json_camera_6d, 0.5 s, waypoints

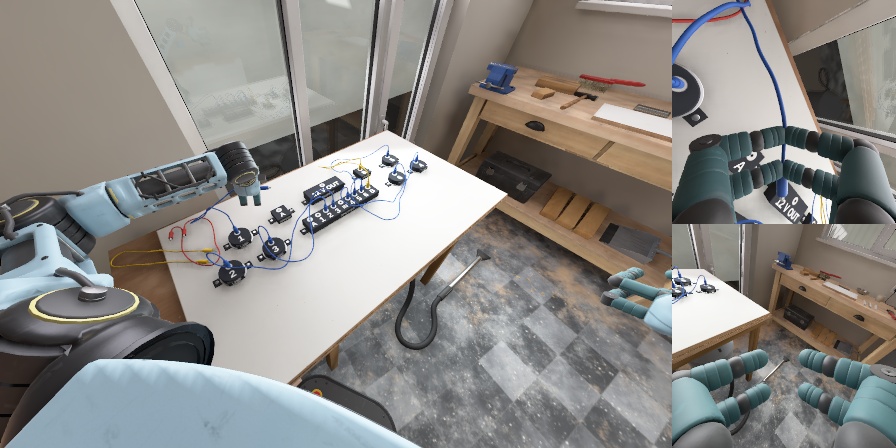R 532 92 389, 36 -42 83, 92 3 -38, 25, tips 19 -21 109, 19 21 109, -19 21 109, -19 -21 109. L -257 -106 684, -23 10 97, -9 -99 8, 0, tips 19 5 108, 19 -4 108, -19 -7 107, -19 5 107. Base. Head 22 50. Camera 590, 0 -64 -76
{"right": {"position": [0.532, 0.092, 0.389], "rotation": [-0.141, -0.905, -0.401, 0.923, 0.026, -0.383], "gripper": 0.025, "thumb": [0.019, -0.021, 0.109], "index": [0.019, 0.021, 0.109], "middle": [-0.019, 0.021, 0.109], "ring": [-0.019, -0.021, 0.109]}, "left": {"position": [-0.257, -0.106, 0.684], "rotation": [-0.970, 0.067, -0.236, -0.088, -0.993, 0.077], "gripper": 0.000, "thumb": [0.019, 0.005, 0.108], "index": [0.019, -0.004, 0.108], "middle": [-0.019, -0.007, 0.107], "ring": [-0.019, 0.005, 0.107]}, "base": [0.000, 0.000, 0.000], "head": [0.392, 0.871]}

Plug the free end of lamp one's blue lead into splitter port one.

{"right": {"position": [0.532, 0.092, 0.389], "rotation": [-0.142, -0.905, -0.401, 0.923, 0.025, -0.383], "gripper": 0.025, "thumb": [0.019, -0.021, 0.109], "index": [0.019, 0.021, 0.109], "middle": [-0.019, 0.021, 0.109], "ring": [-0.019, -0.021, 0.109]}, "left": {"position": [-0.170, -0.113, 0.664], "rotation": [-0.758, -0.490, -0.430, 0.564, -0.824, -0.056], "gripper": 0.000, "thumb": [0.019, -0.007, 0.097], "index": [0.019, 0.013, 0.090], "middle": [-0.019, 0.010, 0.091], "ring": [-0.019, -0.012, 0.091]}, "base": [0.000, 0.000, 0.000], "head": [0.391, 0.872]}
